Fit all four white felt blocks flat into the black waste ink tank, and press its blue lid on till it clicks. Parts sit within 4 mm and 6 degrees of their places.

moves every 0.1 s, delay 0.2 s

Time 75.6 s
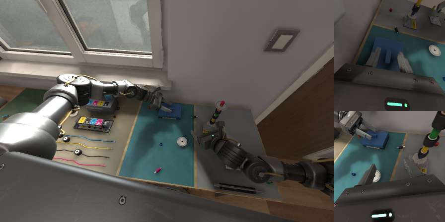C553 R541643326472557577594500535077e630606264 L507655372584554492490500400056e412582334 E512553

L471465465
L466477459
L466486459
L473494466
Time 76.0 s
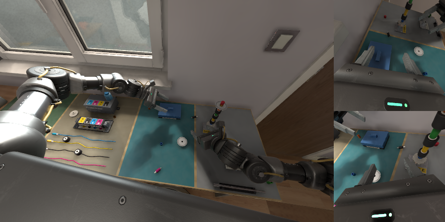C553 R541643326472557577594500535077e630606264 L499640363584554492490500400079e396572331 E512553

L482498477
L492500489
L497501496
hold
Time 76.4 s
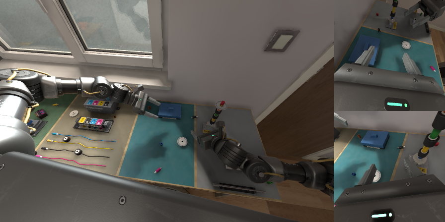C553 R542643326472557577594500535077e631606264 L488636349584554492490500400079e382569323 E512553

hold
hold
hold
hold
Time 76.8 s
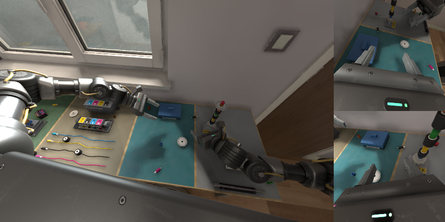C553 R541643326472557577594500535077e630606264 L487636348584554492490500400079e381569322 E512553

hold
hold
hold
hold
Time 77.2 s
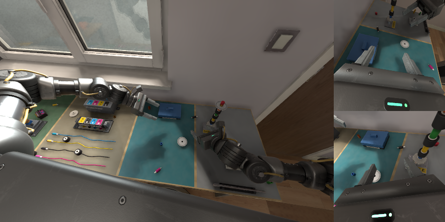C553 R541643326472557577594500535077e630606264 L487636348584554492490500401079e381569322 E512553

hold
hold
hold
hold
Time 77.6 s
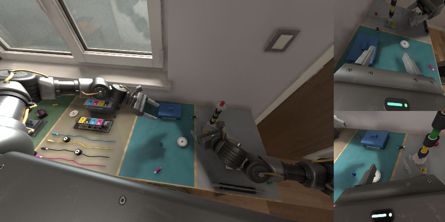C553 R541643326472557577594500535077e630606264 L487636348584554492490500401079e381569322 E512553

done
